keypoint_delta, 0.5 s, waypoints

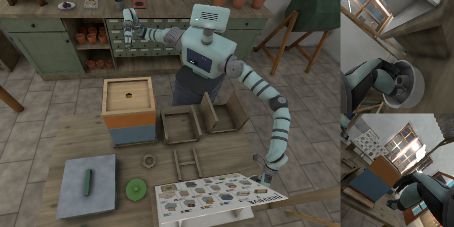R -200 634 912, -2 88 -48, -3 -48 -88, 30, tips 13 18 105, 21 61 105, 5 60 105. L 534 908 185, 0 100 0, 23 1 97, 24, tips 13 -20 104, 20 -57 105, 6 -57 105. Base. Camera 985, 7 82 57, 100 -8 0

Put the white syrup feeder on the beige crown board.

R500500500t500500500i500499501m500501501 L484310512499501485503501515t501486496i499507498m500508497
